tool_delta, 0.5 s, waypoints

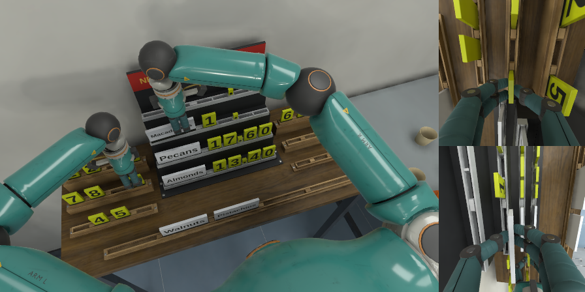R -125 584 464, 2 99 13, 31 12 -94, 3, tips 0 -11 145, 12 9 146, -12 9 147. L -271 719 377, 0 100 0, -28 0 96, 3, tips 0 9 145, 12 -11 146, -12 -10 147. Base. Camera 803, -3 83 55, 100 4 0

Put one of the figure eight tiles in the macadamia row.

R499483513500500500497t500514494i500490496m500488495 L500500500500500500497t500486493i500510496m500513495 B500500500
